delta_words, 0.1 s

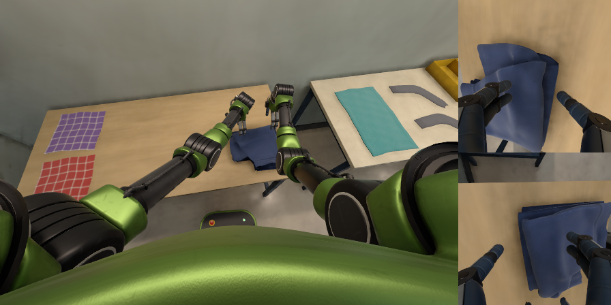R 242 796 582, 4 98 -22, 17 -22 -96, 100, tips 0 -59 145, 12 58 147, -12 59 146. L 65 811 534, 4 97 -23, -17 23 96, 71, tips 0 45 145, 12 -45 147, -12 -43 146. Base. Camera 1740, 0 91 42, 100 0 0

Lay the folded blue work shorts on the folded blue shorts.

R right 0 open 1t500500500i500500500m500500500 L down 20 near 3 tipaway 0 close 21t500488500i500512500m500509500 B500500500
